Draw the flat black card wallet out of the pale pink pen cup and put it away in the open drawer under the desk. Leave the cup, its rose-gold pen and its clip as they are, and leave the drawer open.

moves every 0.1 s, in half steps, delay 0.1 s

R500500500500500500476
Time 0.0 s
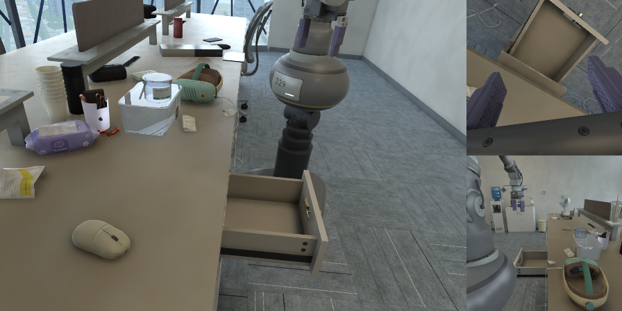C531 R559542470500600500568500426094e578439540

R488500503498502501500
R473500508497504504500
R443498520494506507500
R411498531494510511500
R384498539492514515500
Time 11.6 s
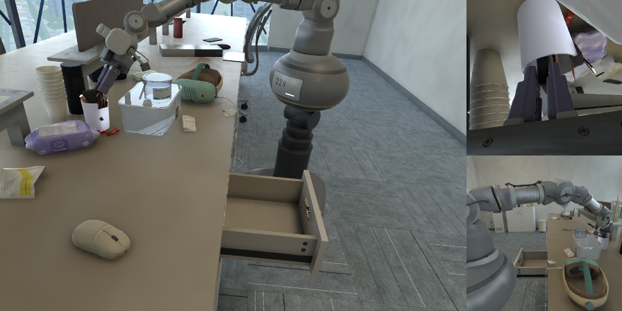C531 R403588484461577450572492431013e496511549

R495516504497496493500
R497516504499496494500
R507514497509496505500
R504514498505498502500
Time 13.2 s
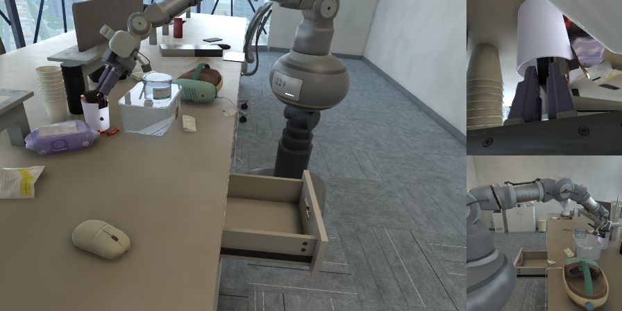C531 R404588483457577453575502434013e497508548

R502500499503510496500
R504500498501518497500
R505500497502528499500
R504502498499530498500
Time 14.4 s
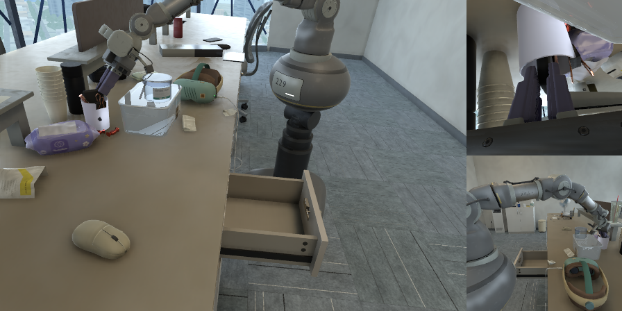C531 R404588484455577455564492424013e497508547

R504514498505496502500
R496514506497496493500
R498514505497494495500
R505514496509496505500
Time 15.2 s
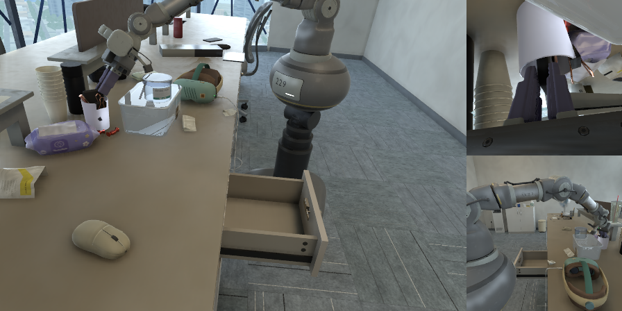C531 R403588484457577453567492426013e497509548

R504514498505496502500
R496514506497494493500
R495514504497494495500
R505514497509494505500
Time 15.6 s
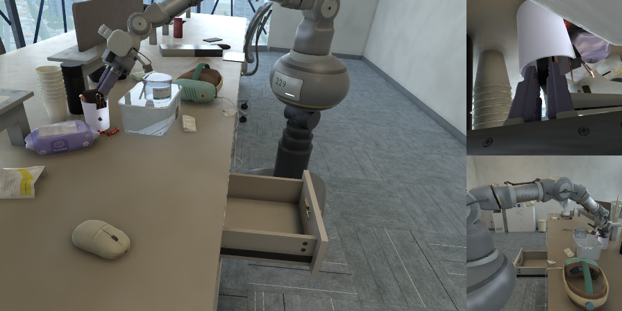C531 R403588484458577452568492427013e496510548

R503514496508496503500
R494514505497496493500
R495514504497496495500
R505514497507496506500
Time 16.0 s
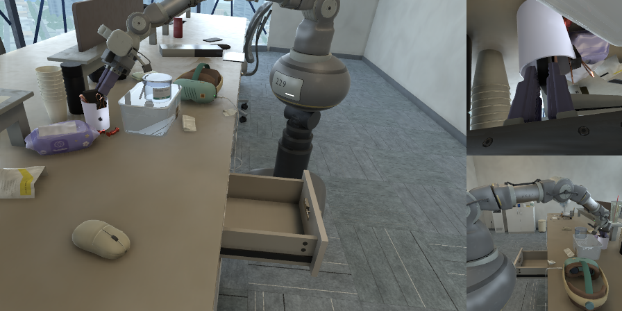C531 R403588484459577452569492428013e496511549

R504514498506496504500
R494514505497496493500
R495514504499496494500
R505512497509496505500
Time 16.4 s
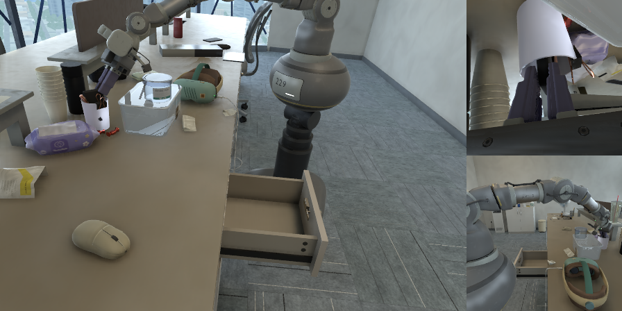C531 R403588484460577451571492430013e496511549

R504514498506496504500
R494514505497496493500
R495514504497494495500
R505512497509496505500
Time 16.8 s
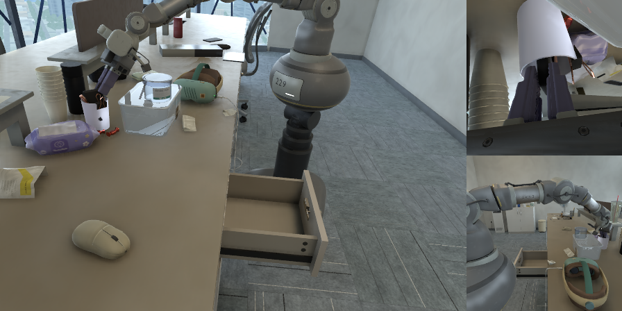C531 R403588484461577450572492431013e496512550

R504514498506496504500
R494514505497496493500
R495514504497496495500
R506512495510496507500
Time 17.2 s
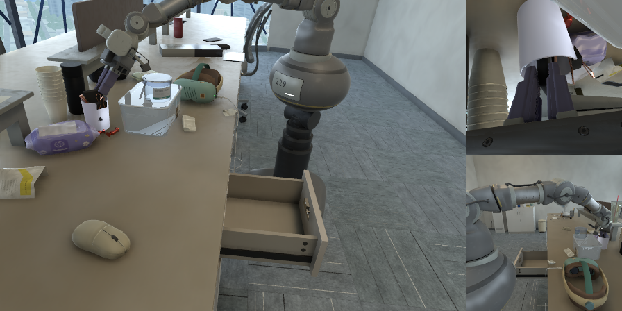C531 R403588484462577449573492432013e495513550

R513506490515496513500
R510500493512496507500
R503488501504498500500
R501476502
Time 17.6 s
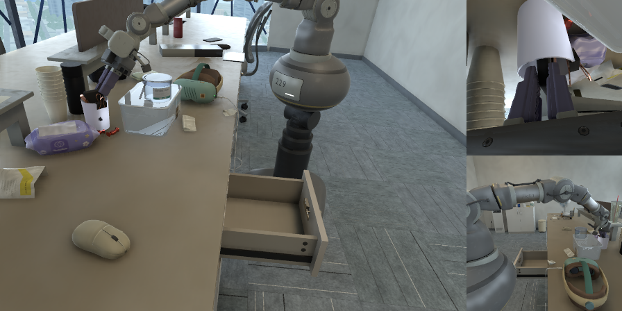C531 R404588483458578453574499433013e497509548

R501466502
R502462499
R500472500
hold
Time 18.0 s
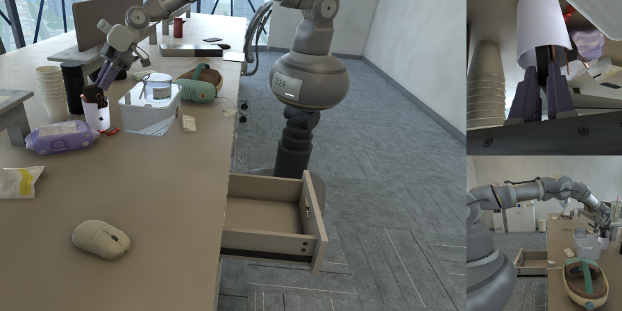C531 R404583483459579454574499433013e497506548

hold
hold
hold
hold
R500482500
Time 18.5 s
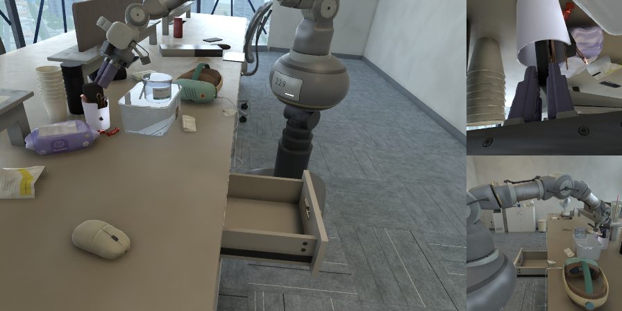C531 R404582483459579454574499433013e497505548

R500460500
R501424502
R503396501
R501370502
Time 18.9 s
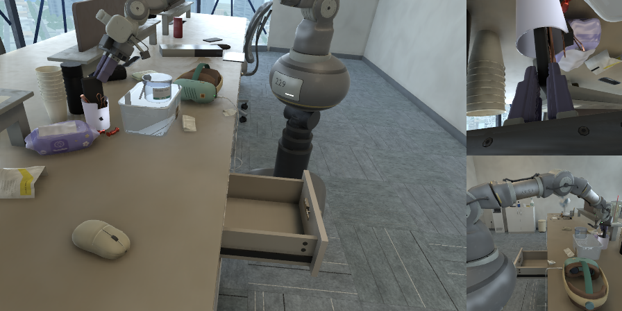C531 R404574483459578454574499433013e498500549

R503356501
R503348501495506498500
R509348496489514496500
R539366484483520492500
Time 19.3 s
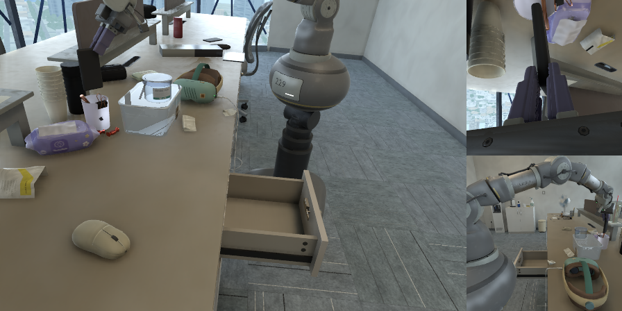C531 R404552483458578453573498431013e502488549

R573392468482522491500
R607430454483522492500
R628458447485520492500
R639482444485520492500
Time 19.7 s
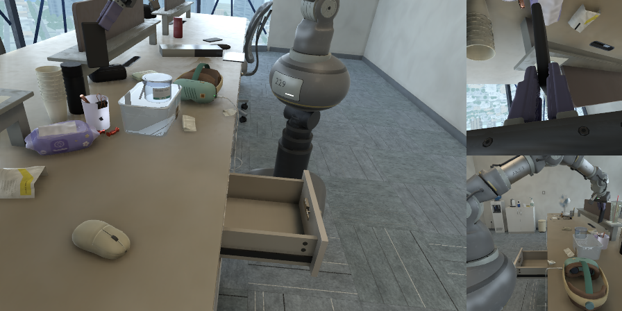C531 R417538477456575451564488424013e512471549

R643492442485520492500
R646496443486520493500
R645498441486520493500
R645502441485520492500
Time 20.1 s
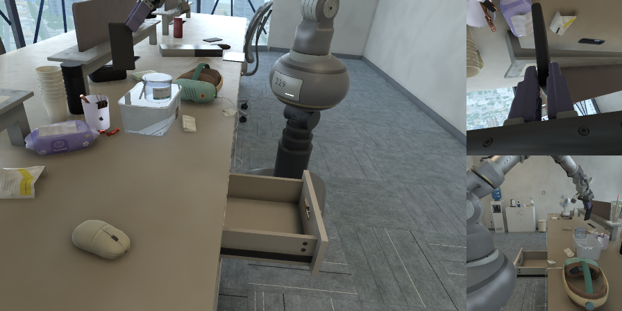C531 R439537468453573450555480419013e526458545

R645506441485520492500
R644516444485520492500
R642524445485520492500
R639536448485520492500
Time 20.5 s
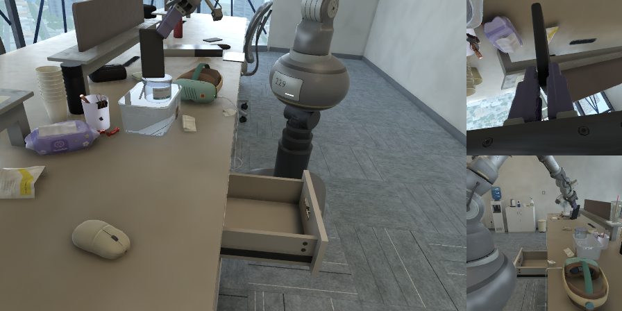C531 R461539459451571449545471416013e540451539

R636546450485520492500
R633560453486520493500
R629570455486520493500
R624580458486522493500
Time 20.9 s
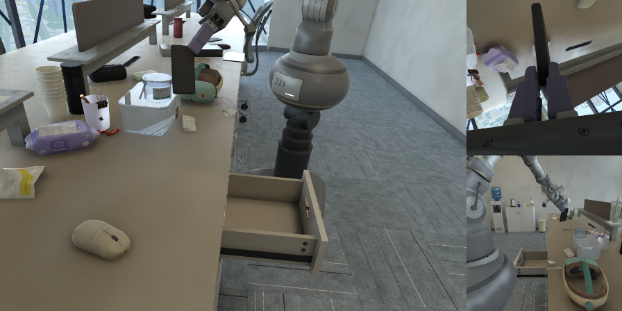C531 R481547452449569449535462414013e554451529

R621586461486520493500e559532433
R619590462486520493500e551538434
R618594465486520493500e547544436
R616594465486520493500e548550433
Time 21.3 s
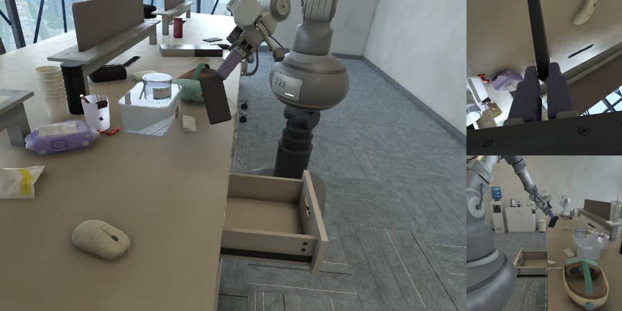C531 R499561446446567449524454414000e562456519

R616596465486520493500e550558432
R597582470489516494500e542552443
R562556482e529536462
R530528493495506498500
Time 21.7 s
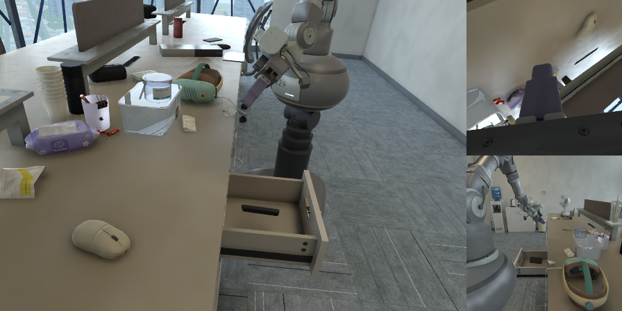C531 R515574441443565450515448416000e569464510

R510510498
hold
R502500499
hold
